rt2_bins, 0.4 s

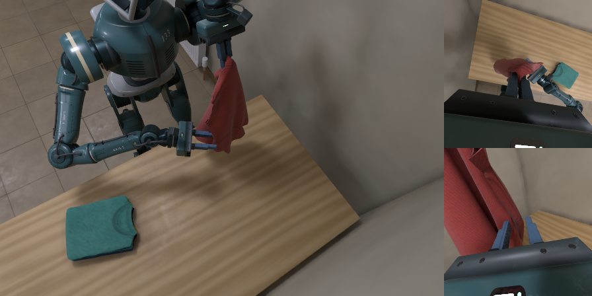R 475 42 1099, 54 84 -7, 84 -54 -1, 32. L 409 104 1386, 42 -1 -91, 1 -100 1, 4. Base. Camera 846 -243 2010, -33 29 -90, 53 85 8

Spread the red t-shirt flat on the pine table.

0 128 129 132 128 128 128 181 128 128 128 128 128 128 241 128 128 128
